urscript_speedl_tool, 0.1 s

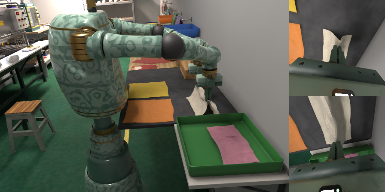R 271 490 985, 0 100 0, 100 0 1, 2. L 266 490 1168, 1 100 0, 100 -1 1, 2. Base. Camera 583, -3 42 91, 100 7 0

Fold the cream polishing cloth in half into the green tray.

speedl(in_tool([0.002, -0.004, -0.125, 0.00, 0.00, 0.00]), a=5) # right
rq_move(255) # right
speedl(in_tool([0.004, 0.004, -0.124, 0.00, 0.00, 0.00]), a=5) # left
rq_move(255) # left
set_base([0.000, 0.000, 0.00])
